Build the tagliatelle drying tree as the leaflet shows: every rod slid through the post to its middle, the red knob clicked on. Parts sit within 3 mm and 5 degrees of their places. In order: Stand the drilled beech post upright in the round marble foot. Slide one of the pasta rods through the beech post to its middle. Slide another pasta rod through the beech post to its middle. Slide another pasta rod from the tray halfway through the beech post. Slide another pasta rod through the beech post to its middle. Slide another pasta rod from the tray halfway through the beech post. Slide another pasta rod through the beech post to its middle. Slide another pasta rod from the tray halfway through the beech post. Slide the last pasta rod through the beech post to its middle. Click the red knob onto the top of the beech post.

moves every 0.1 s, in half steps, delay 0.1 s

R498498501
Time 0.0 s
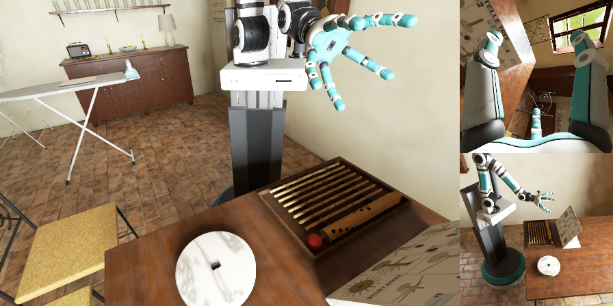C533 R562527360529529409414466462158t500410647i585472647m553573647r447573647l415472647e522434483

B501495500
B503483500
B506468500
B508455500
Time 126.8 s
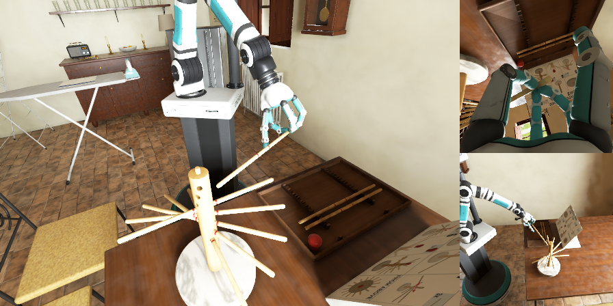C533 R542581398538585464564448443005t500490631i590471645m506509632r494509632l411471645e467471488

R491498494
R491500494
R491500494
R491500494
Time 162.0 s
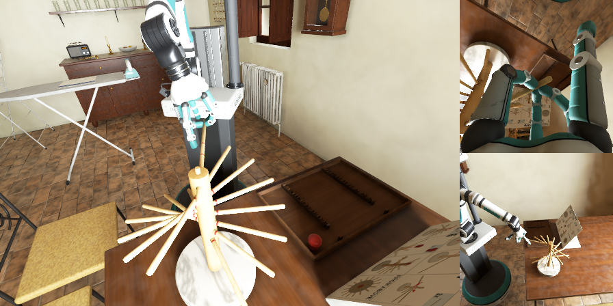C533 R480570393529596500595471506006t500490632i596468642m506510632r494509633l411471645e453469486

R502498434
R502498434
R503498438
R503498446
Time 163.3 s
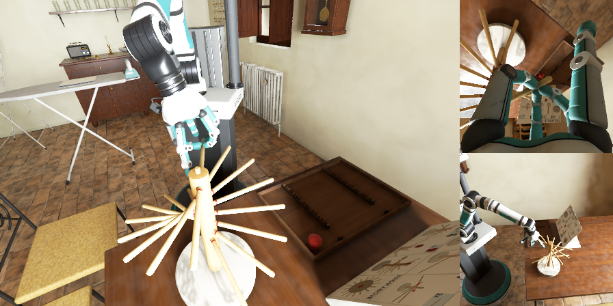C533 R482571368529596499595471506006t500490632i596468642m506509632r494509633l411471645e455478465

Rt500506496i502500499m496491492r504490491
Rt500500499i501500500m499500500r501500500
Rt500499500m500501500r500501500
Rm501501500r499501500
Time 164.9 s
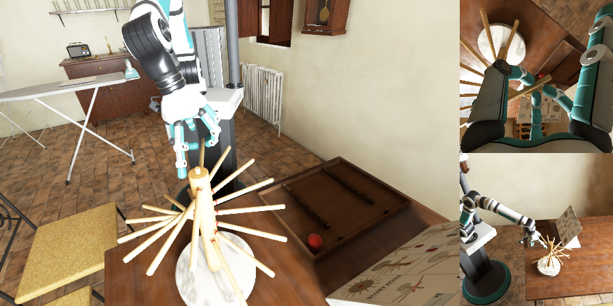C533 R481568368529596499595471506022t500481632i611464631m511515633r489516632l388464630e454478466

R491464544t500490500i503499497m506508500r494508500
R495466565t500490500m506509500r494508500
R516470576501502502500
R554480575501506504500
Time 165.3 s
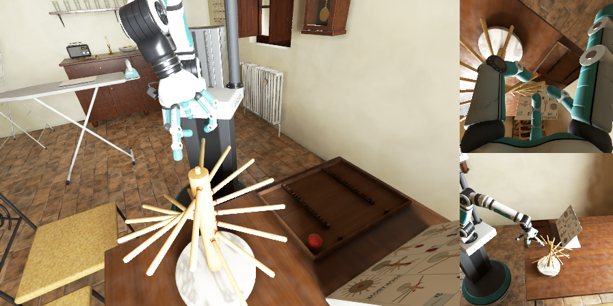C533 R480562376529596499595471506041t500471633i611464631m517523633r484523633l387464629e453474474

R586492563497508507500m501501501
R605504551495510508500
R611512538496514505500
R612520529495518503500
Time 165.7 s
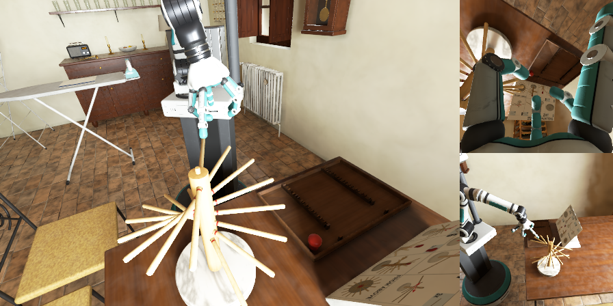C533 R500561390524597495597476499048t500468633i612464630m519526633r481526633l387464629e458470487

R610530522494524502500
R609540513493528500500
R603552500494532499500
R597562487495536496500
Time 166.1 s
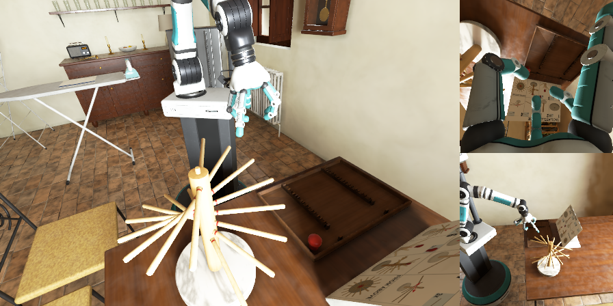C533 R524569393520597486596477482048t500468633i612464630m519526633r481526633l387464629e465471484

R584574471496540493500
R571580459493542490500
R557586448493544490500
R543590441495544489500
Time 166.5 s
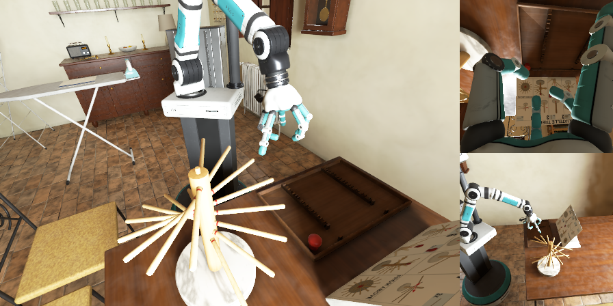C533 R541585386519595477585472456048t500468633i612464630m519526634r481526633l387464629e478479472

R530592433496542486500
R520590428496542486500
R511588426496540486500
R507586426496536486500
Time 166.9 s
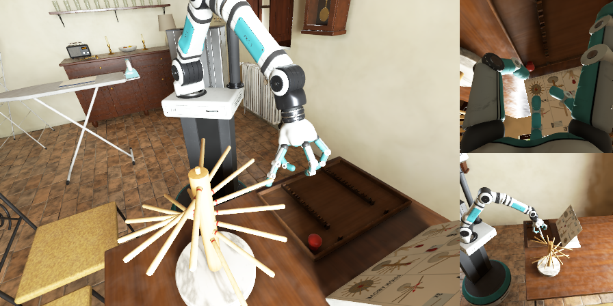C533 R548605371518593469565465432048t500468633i612464630m519526634r481526633l387464629e487492458

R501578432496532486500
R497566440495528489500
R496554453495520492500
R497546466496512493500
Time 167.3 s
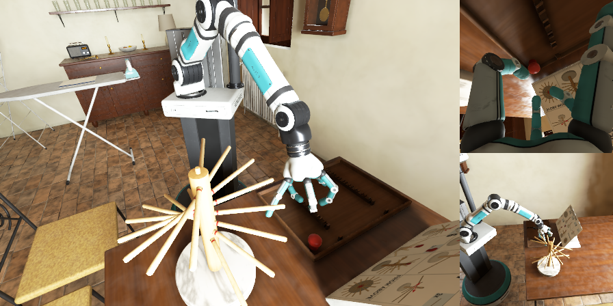C533 R550620359519591464547459422048t500468633i612464630m519526634r481526633l387464629e491502450

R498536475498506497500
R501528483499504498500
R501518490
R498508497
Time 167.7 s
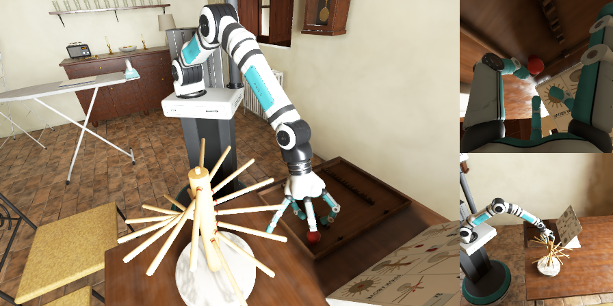C533 R550629352519590461540457419048t500468633i612464630m519526633r481526633l387464629e493511445

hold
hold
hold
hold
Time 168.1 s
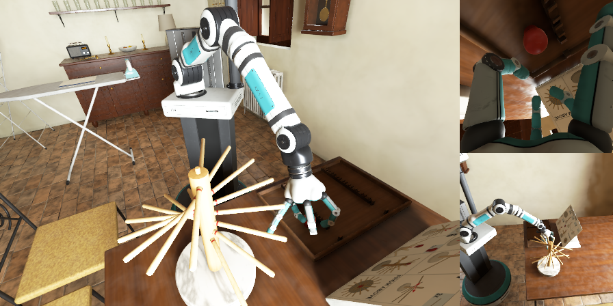C533 R550630352519590461540457419048t500468633i612464630m519526634r481526633l387464629e493511445

hold
R501498516
R502498532
R502496544
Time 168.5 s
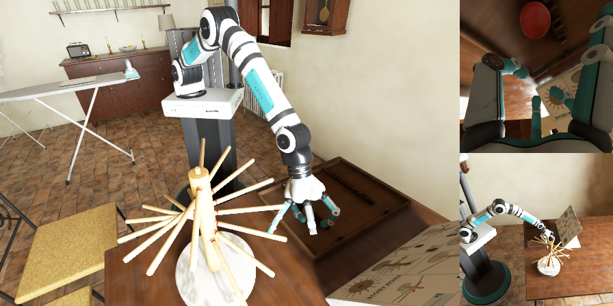C533 R550630354519590461540457419048t500468633i612464630m519526634r481526633l387464629e493510446

R502496551
R505496552
R504498547
R502498537
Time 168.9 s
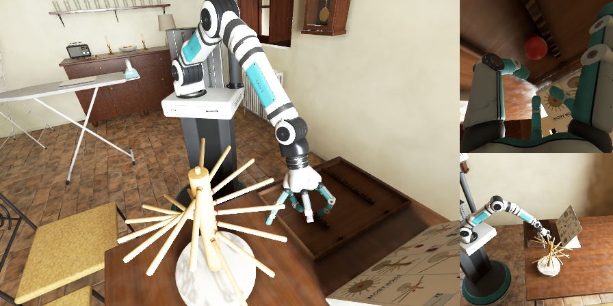C533 R551629364519590461540456420048t500468633i612464630m519526634r481526633l387464629e494504451

R500498526
R500498514
hold
hold
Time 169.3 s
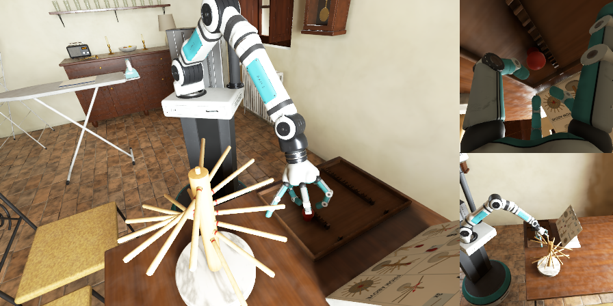C533 R552630368519590461540456419048t500468633i612464630m519526634r481526633l387464629e494503452

hold
hold
R499496513
R500496526499500498500
R502496532
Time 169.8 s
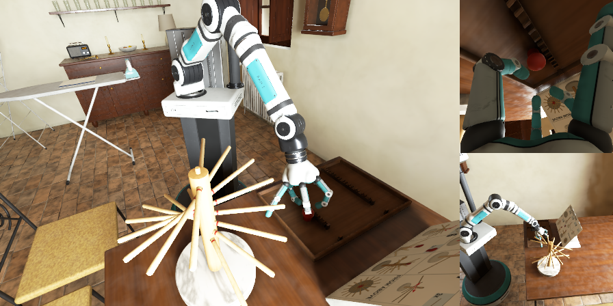C533 R552630370519590461540456419048t500468633i612464630m519526634r481526633l387464629e494502453

R502498532
R501498528500502500500
R500498522
R499498513
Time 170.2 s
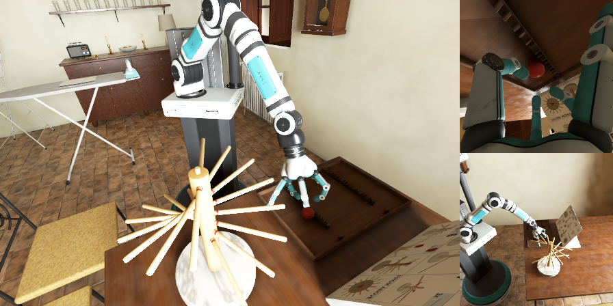C533 R552630376519590461539456419048t500468633i612464630m519526634r481526633l387464629e495500456

hold
hold
R499496503
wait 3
R503512493
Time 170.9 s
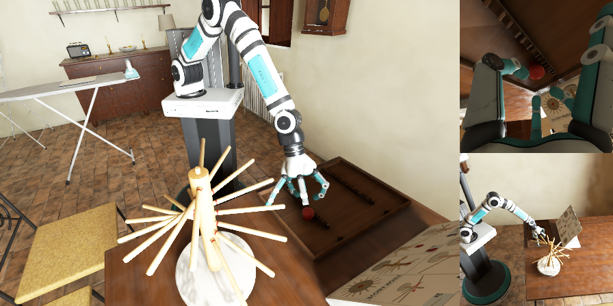C533 R552630377519590461539456419048t500468633i612464630m519526634r481526633l387464629e495499456

R506526487
R506532487
R504528488500498500500
R503524491
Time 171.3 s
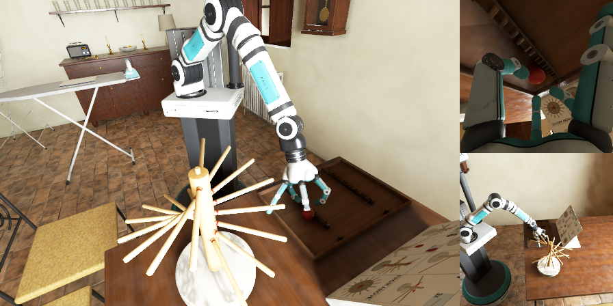C533 R554635374519590461540456419048t500468633i612464630m519526634r481526633l387464629e497505452

R503520491
R503518493
R503514493
R502508496
